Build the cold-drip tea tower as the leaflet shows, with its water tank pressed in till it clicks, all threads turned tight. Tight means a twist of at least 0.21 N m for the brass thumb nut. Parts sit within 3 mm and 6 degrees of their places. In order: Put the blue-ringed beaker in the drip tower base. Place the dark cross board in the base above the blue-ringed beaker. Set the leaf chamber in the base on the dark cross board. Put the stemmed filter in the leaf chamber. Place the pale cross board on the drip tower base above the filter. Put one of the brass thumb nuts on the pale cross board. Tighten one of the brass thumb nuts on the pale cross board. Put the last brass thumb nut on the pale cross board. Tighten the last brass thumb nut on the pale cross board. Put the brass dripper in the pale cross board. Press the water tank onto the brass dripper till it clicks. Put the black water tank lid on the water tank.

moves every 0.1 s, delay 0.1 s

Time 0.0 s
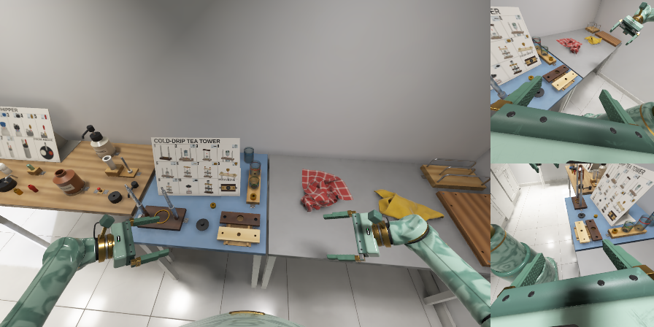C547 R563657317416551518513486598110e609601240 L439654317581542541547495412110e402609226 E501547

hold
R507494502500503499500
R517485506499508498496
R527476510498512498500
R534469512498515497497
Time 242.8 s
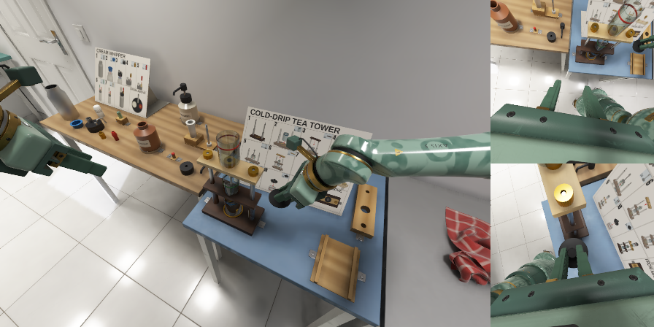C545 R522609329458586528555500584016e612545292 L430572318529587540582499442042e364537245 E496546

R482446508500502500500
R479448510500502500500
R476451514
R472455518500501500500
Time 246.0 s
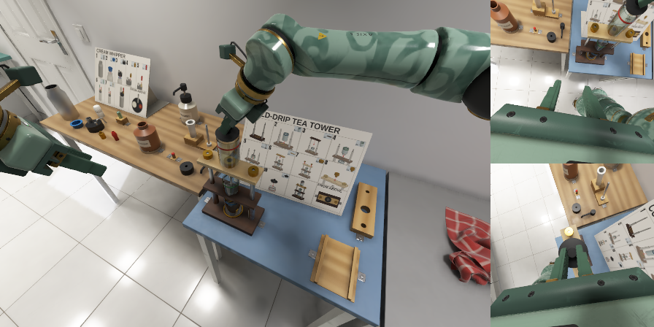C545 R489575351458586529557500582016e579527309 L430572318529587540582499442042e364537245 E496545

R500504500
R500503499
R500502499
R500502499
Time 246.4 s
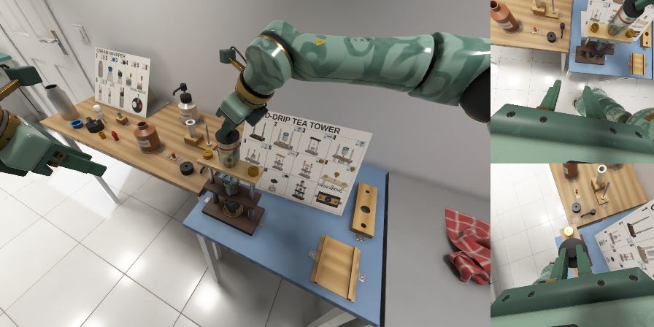C545 R489577351458586529557500582016e579528309 L430572318529587540582499442042e364537245 E496545

R500502500
R500503500
R501504500
R500500500
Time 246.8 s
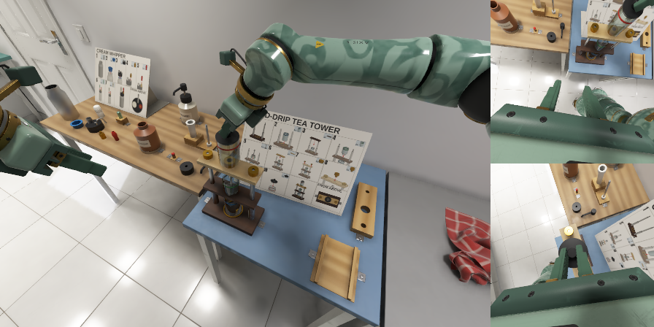C545 R489578351458586529557500582016e579529309 L430572318529587540582499442042e363537245 E496545

hold
hold
hold
hold
hold
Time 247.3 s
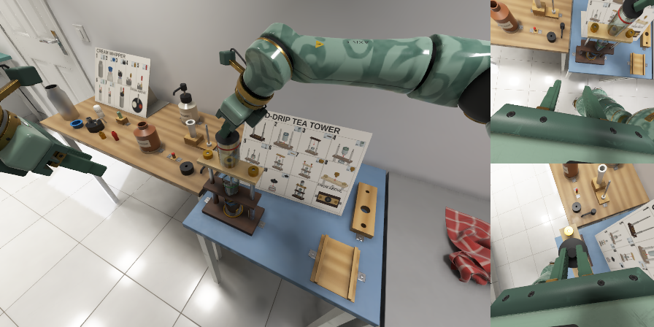C545 R489578351458586529557500582016e579529309 L430572318529587540582499442042e364537245 E496545

R501500500500500500516
hold
hold
R500499499
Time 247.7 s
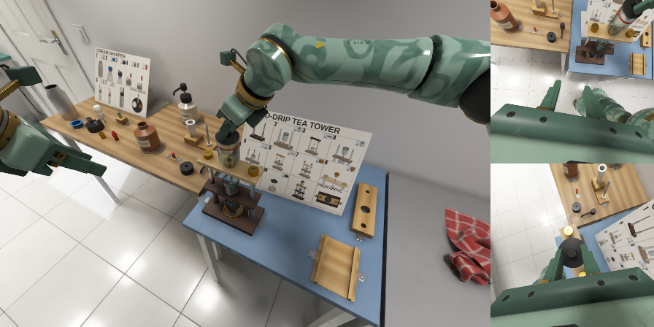C545 R489578351458586529557500582032e579529309 L430572318529587540582499442042e364537245 E496545

hold
hold
R500498500
R500488500
R500477499501500500504
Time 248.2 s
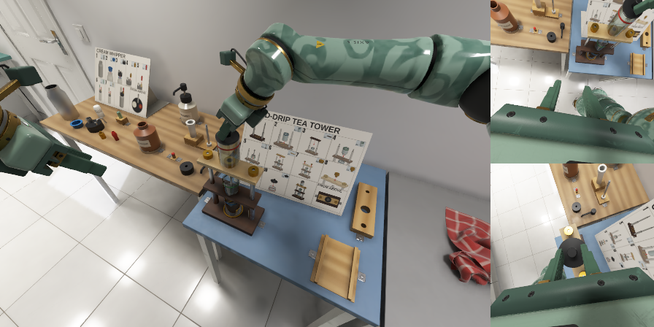C545 R489578351458586529557500582032e579529309 L430572318529587540582499442042e364537245 E496545

R502468498
R504463496500500500518
R509458494
R512456492500500500512
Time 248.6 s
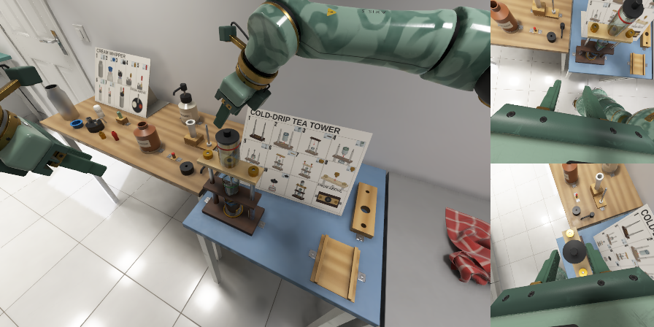C545 R490565351458586529557499582052e580522307 L430572318529587540582499442042e364537245 E496545

R513458491
R511463491500500500506
R509471493
R506480496
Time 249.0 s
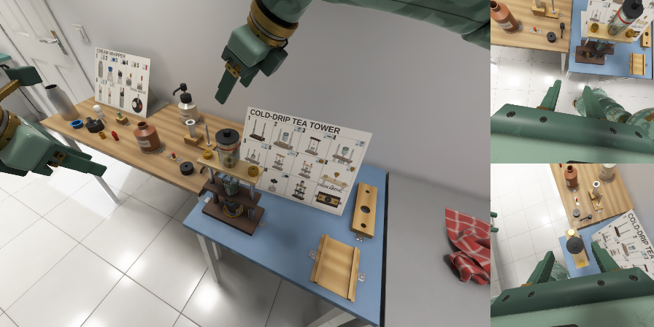C545 R495548347458586530557499582070e583513303 L430572318529587540582499442042e363537245 E496545

R503490498
hold
R500499500
hold
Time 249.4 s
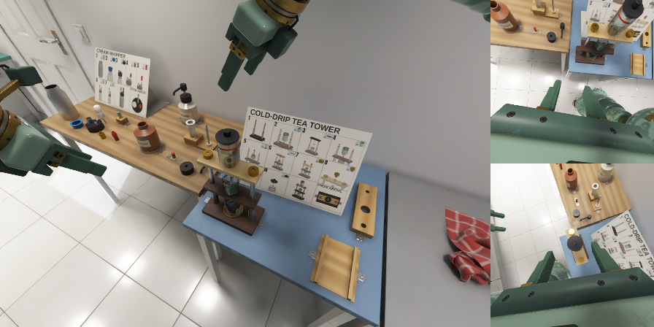C545 R496543346458586529557500582070e584511302 L430572318529587540582499442042e364537245 E496545

hold
hold
hold
hold
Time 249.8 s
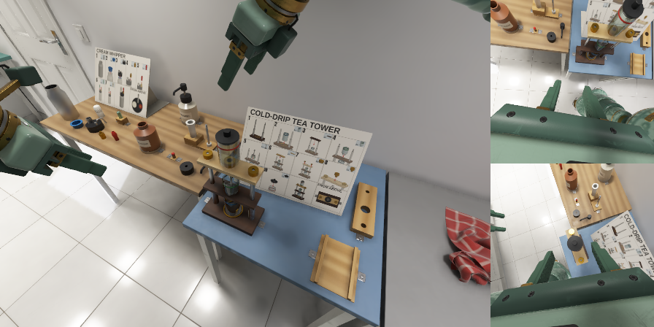C545 R496543346458586529557500582070e584511302 L430572318529587540582499442042e364537245 E496545

hold
hold
hold
hold
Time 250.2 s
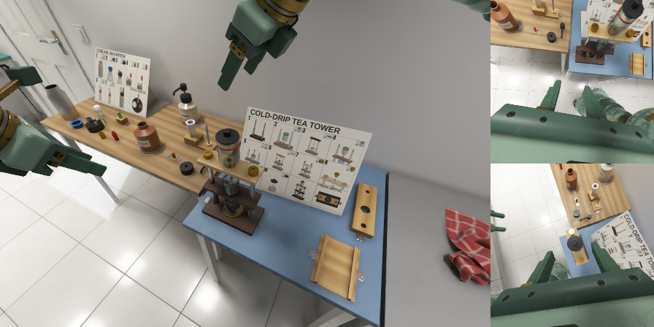C545 R496543346458586529557500582070e584511302 L430572318529587540582499442042e364537245 E496545

done
